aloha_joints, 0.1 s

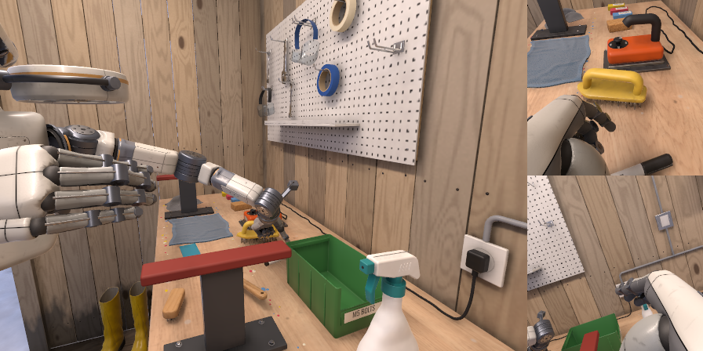R joints 37 32 -11 112 -91 61 -148, 450 -32 1266, -12 91 -41, 90 27 35, 96, tips 15 -12 123, 21 106 124, 4 106 125, -13 107 122, -28 104 102. L joints 62 55 -79 58 -136 97 -13, 423 552 970, 25 43 -87, 87 -50 0, 50, tips 15 0 126, 15 -88 125, 6 -43 74, -10 -40 66, -22 -39 60. Torso joints 691. Camera 744 -219 1342, -42 88 -20, 90 43 -2
[1.086, 0.969, -1.372, 1.019, -2.380, 1.687, -0.227, 0.53, 0.015, 0.000, 0.126, 0.015, -0.088, 0.125, 0.006, -0.043, 0.074, -0.010, -0.040, 0.066, -0.022, -0.039, 0.060, 0.644, 0.553, -0.194, 1.947, -1.592, 1.057, -2.580, 1.00, 0.015, -0.012, 0.123, 0.021, 0.106, 0.124, 0.004, 0.106, 0.125, -0.013, 0.107, 0.122, -0.028, 0.104, 0.102, 0.691]

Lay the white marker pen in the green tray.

[1.037, 0.910, -1.382, 0.919, -2.383, 1.608, -0.213, 0.42, 0.015, -0.005, 0.125, 0.015, -0.075, 0.126, 0.006, -0.043, 0.074, -0.010, -0.040, 0.067, -0.021, -0.039, 0.059, 0.644, 0.553, -0.193, 1.946, -1.592, 1.057, -2.581, 1.00, 0.015, -0.012, 0.123, 0.021, 0.106, 0.124, 0.004, 0.106, 0.125, -0.013, 0.107, 0.122, -0.028, 0.104, 0.102, 0.691]
